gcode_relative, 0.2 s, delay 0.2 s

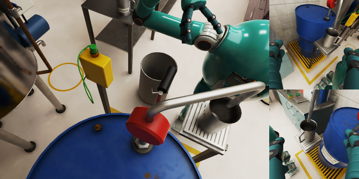R 239 -268 1249, 57 65 -50, 79 -60 13, 126, tips 0 -75 146, 12 74 147, -12 74 147. L 232 267 1254, 64 -63 -45, -66 -74 10, 126, tips 0 75 145, 12 -74 147, -12 -74 147. Camera 755 -274 1649, -46 -21 -86, -46 89 3

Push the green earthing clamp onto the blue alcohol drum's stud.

T1 G91 G1 X4.7 Y-11.4 Z-2.3 A4.3 B0.4 C1.0 S109.6
T1 M100 (thumb) 0.0 11.2 0.0
T1 M100 (index) 0.0 -11.2 0.0
T1 M100 (middle) 0.0 -11.2 0.0
